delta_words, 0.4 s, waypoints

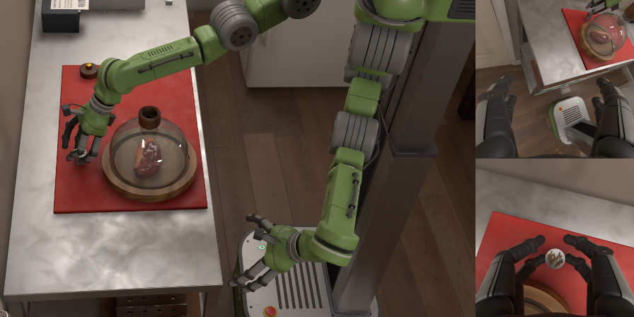R -281 1359 1279, -43 88 -19, -40 0 92, 28, tips 18 -22 147, 18 22 147, -18 24 147, -18 -23 147. L 149 1245 909, -55 73 40, 22 -33 92, 126, tips 18 74 147, 18 -74 147, -18 -74 147, -18 74 147. Base. Camera 1414, 7 72 69, 99 -10 0

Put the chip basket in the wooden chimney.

R right 6 up 57 near 1 cw 1 open 1i500500500m500497500r500504499 L right 0 tipaway 0 B500500500
